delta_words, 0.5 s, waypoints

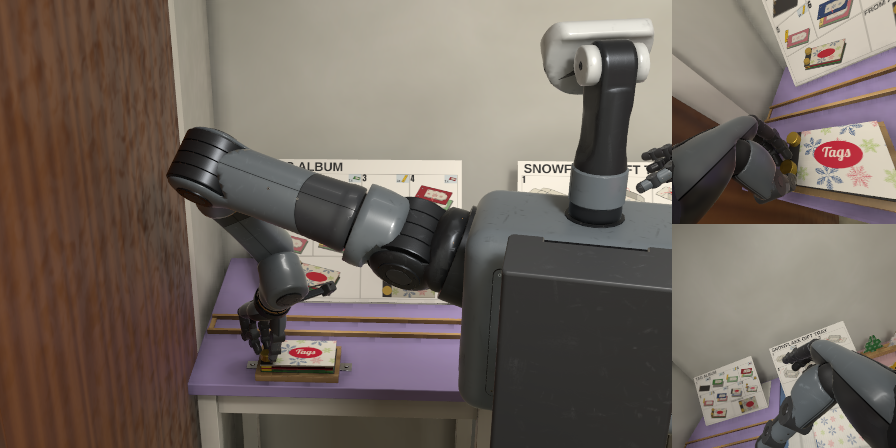R 497 574 1426, -80 50 33, 39 1 92, 96, tips 17 -13 122, 29 106 123, 6 107 125, -18 107 121. L -134 934 1480, 0 100 0, 52 0 -85, 20, tips 17 -30 123, 25 -66 124, 6 -66 124, -14 -42 56. Base. Camera 1787, 0 42 91, 100 1 0

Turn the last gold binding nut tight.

R right 0 L up 3 away 4 ccw 58 open 5t500503500i500498500m500498500r500500503 B500500500
